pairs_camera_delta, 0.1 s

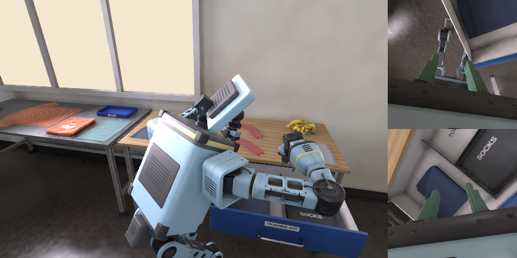R 492 192 1156, 20 68 70, 57 50 -65, 50. L 191 113 1305, -21 94 27, 58 35 -73, 50. Base. Camera 1031, -3 -90 -44

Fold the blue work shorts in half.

R: position x=-3 y=-14 z=-1 rotation rx=-3.9 ry=-1.4 rz=-4.1 | L: position x=+0 y=+1 z=+0 rotation rx=-0.1 ry=+0.0 rz=+0.1 | base forward=+0 left=+0 turn_left=+0.0
